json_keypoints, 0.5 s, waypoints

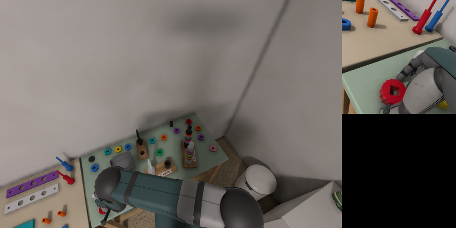R 229 517 17, -22 20 -95, 68 73 0, 34, tips 15 13 125, 15 81 126, 6 43 75. Base. Camera 15 164 1071, 62 -8 -78, -12 -99 0
{"arm": {"points": [255.3, 492.8, 131.2, 210.4, 497.1, 16.7, 247.2, 536.8, 16.6], "thumb": [15.1, 12.8, 124.7], "index": [15.2, 80.5, 125.6], "middle": [6.2, 43.5, 74.7]}, "base": [0.0, 0.0, 0.000]}

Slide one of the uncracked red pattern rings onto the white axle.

{"arm": {"points": [255.3, 492.9, 130.9, 214.0, 501.2, 16.4, 243.4, 533.0, 16.3], "thumb": [15.3, 20.3, 124.8], "index": [15.2, 72.0, 125.6], "middle": [6.2, 43.5, 74.8]}, "base": [0.0, 0.0, -0.001]}
